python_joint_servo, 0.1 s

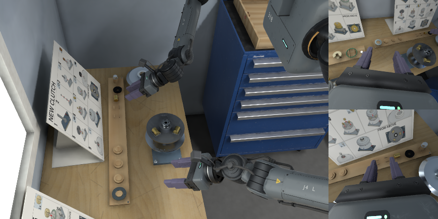R joints 48 38 -101 98 23 -65 -97, 542 -155 111, 79 -9 -61, -12 -99 -1, 37. L joints 58 84 -111 128 17 -23 -115, 423 287 214, 75 -33 -57, -41 -91 0, 60. Torso joints 649. Base. Camera 526 782 1073, -9 -65 -75, -99 10 3
right.servo_j([0.844, 0.662, -1.755, 1.718, 0.410, -1.129, -1.698])
right.gripper.move(0.037)
left.servo_j([1.012, 1.473, -1.936, 2.240, 0.288, -0.403, -1.999])
left.gripper.move(0.060)
torso.move(0.649)
base.move(0.000, 0.000, 0.000)

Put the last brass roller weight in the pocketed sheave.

right.servo_j([0.853, 0.698, -1.780, 1.601, 0.399, -0.933, -1.693])
left.servo_j([1.014, 1.475, -1.935, 2.242, 0.286, -0.404, -1.998])
